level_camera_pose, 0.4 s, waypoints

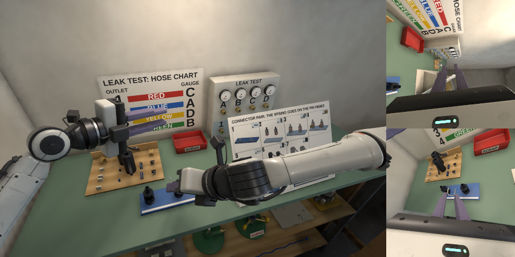R -50 426 324, -56 70 45, 83 51 23, 24. L -92 262 444, 69 19 70, 11 -98 17, 24. Base. Camera 558, 0 56 83, 100 0 0
R488606331444570545583551523024 L477565361569519570511402517024 B500500500

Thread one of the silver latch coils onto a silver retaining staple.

R493619331464575555593524527018 L478572361578516561525404493024
